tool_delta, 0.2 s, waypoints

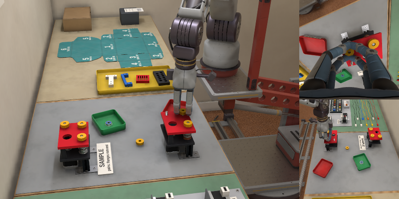R 103 583 956, 0 100 1, -15 1 -99, 0, tips 19 -1 145, 18 6 146, -18 5 145, -18 -5 146. Camera 1502, 0 50 87, 100 0 0

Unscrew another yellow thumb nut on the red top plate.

R500500500500500440500t499515491i500476486m500478487r500523487
